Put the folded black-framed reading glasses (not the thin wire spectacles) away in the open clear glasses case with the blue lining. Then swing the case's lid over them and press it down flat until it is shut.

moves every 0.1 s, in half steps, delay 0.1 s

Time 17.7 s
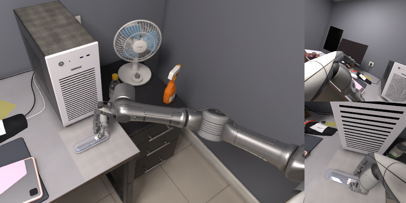C547 R466722404479585452447531579017t515528634i516574635m507548569r489546561e579683392 L461659294483543589594534502104t509510633i525388635m507387635r489387631e502567238

R495492509528500522500t499495500m500500506r500499506
R496496505524500521500m500500507r500499506
R502506501518500516500m500500506r500498505
R503508500512500510500
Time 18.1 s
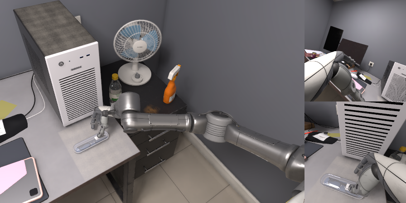C547 R465721406467589468444509582024t514523634i516579635m507547578r489544569e584689394 L461659294483543589594534502104t509510633i525388635m507387635r489387631e502567237

R503510500506500505500
hold
hold
hold
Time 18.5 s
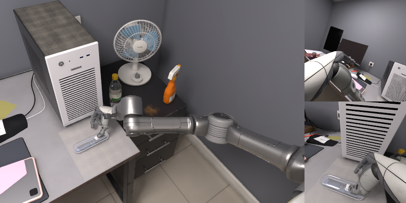C547 R465721406465589470444506582025t514522634i516579635m507547579r489543571e585690395 L461659294483543589594534502104t509510633i525388635m507387635r489387631e502567237

R503492500
R507470501
R521448503500500506500m500500501
R543436503498498509500r500500501
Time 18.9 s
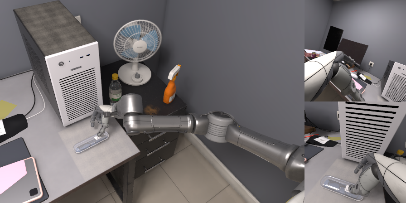C547 R465718407465589470444506583024t514523634i516579635m507547579r489543571e585689395 L461660294483543588594534502104t509510633i525388635m507387635r489387631e502567238

R564438505497496513500e564506542
R574440509494496516500e575510544
R579444510493496518500
R577446509493496515500
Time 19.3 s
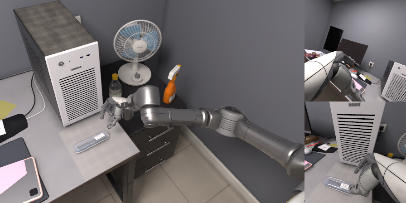C547 R479703408456583467442501581024t514523634i516579635m507547580r489543571e601691405 L461659294483543589594534502104t509510633i525388635m507387635r489387631e502567237

R566456507494496513500
R550466504495498509500
R527482502496498505500
hold
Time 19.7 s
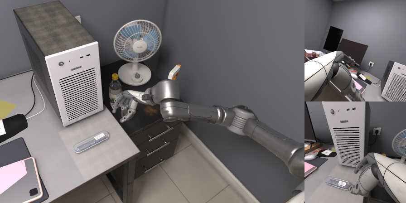C547 R489696409450579464441500580024t514523634i516579635m507547580r489543571e611693409 L461659294483543589594534502104t509510633i525388635m507387635r489387631e502567237

hold
hold
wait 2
R504498501
hold
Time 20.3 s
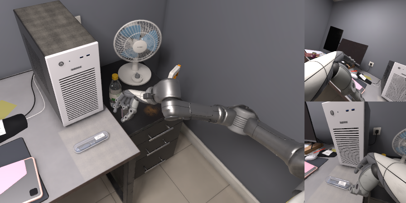C547 R489696409451579463440500580024t514523634i516579635m507547580r489543571e612693409 L461659294483543589594534502104t509510633i525388635m507387635r489387631e502567237

hold
R503500500
hold
hold
hold
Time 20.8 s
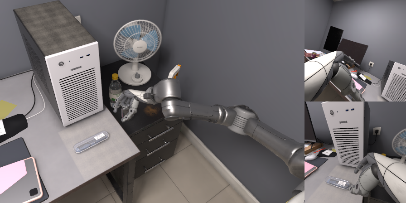C547 R489697409451579463440500580024t514523634i516579635m507547580r489543571e612693409 L461659294483543589594534502104t509510633i525388635m507387635r489387631e502567237

hold
hold
hold
hold
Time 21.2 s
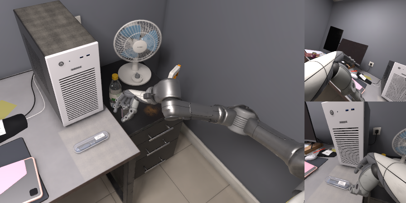C547 R489697409451579463440500580024t514523634i516579635m507547580r489543571e612693409 L461659294483543589594534502104t509510633i525388635m507387635r489387631e502567237

hold
hold
hold
hold
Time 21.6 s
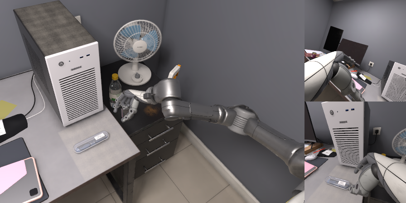C547 R489697409451579463440500580024t514523634i516579635m507547580r489543571e612693409 L461659294483543589594534502104t509510633i525388635m507387635r489387631e502567237

done
